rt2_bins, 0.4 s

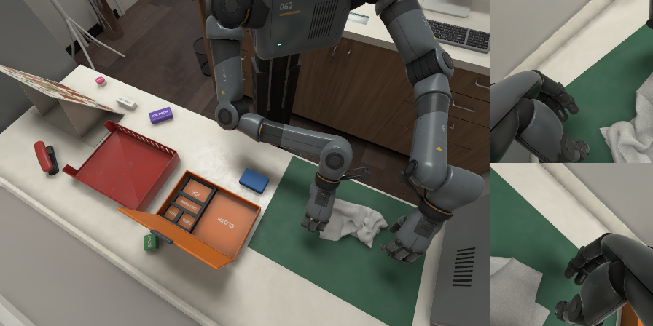R 617 -81 76, 2 -1 -100, 84 -54 2, 33, tips 17 23 123, 26 72 124, 6 73 124, -15 73 121. L 728 87 106, 1 -1 -100, -75 66 -1, 39, tips 17 -19 123, 26 -74 125, 6 -75 125, -15 -75 121. Base. Camera 747 -298 800, -45 5 -89, 22 97 -5

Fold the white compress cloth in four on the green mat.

0 159 144 101 129 130 145 160 128 128 128 128 128 128 128 128 128 128 128 128 128 128 128 128 128 128 152 128 128 128 128 128 128 128 128 128 128 128 128 128 128 128
